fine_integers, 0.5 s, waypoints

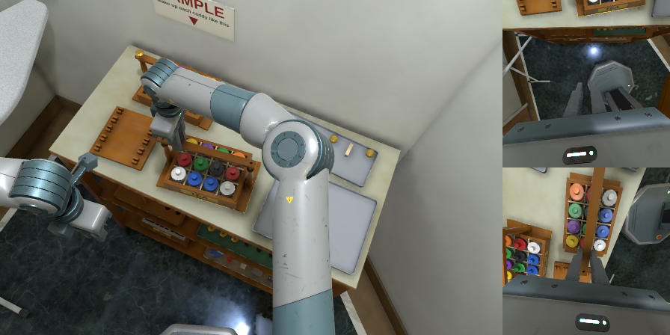R 674 55 161, 0 0 -100, -97 22 0, 19. L 392 181 247, 0 0 -100, -23 -97 0, 17. Base. Camera 175 -137 1087, 43 0 -90, 7 -100 3
67394,5474,16051,-19551,24574,31,1904,39239,18086,24723,31209,-3580,-4,1702,0,0,0

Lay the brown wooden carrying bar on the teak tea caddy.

67394,5372,14715,-19542,24590,-103,0,39248,18058,24721,31225,-3582,-5,1702,4,-5,4
